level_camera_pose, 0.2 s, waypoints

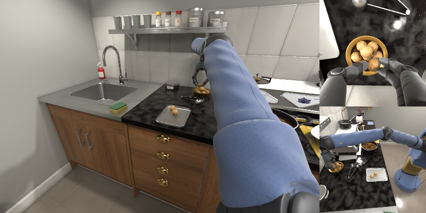R 325 334 1096, 0 100 4, -91 -2 41, 27, tips 0 -24 176, 15 26 178, -15 25 178. Base. Head -43 26. Camera 421, 0 44 90, 100 0 0
R581583524500600504409498541027t500500500i500500500m500500500 B500500500 E500500

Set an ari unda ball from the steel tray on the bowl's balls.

R583587524494600502409494541012t500507498i500495499m500493498 E501501
